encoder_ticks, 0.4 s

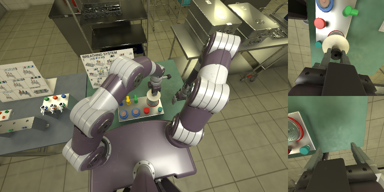R joints 33 29 32 117 -14 2 -19, 296 -344 144, 0 -1 -100, 0 -100 1, 94. L joints -48 41 23 74 0 42 137, 377 -162 208, 0 0 -100, 100 -1 0, 32. Torso joints 848. Base. Camera 6 -16 884, 46 -9 -88, -20 -98 0
2421,2374,2415,3377,1889,2068,1836,94,1503,2511,2314,2887,2048,2524,3609,32,848,0,0,2048

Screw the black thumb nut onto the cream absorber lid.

2420,2374,2415,3377,1889,2069,1837,94,1505,2528,2320,2880,2054,2505,3520,22,848,0,0,2048
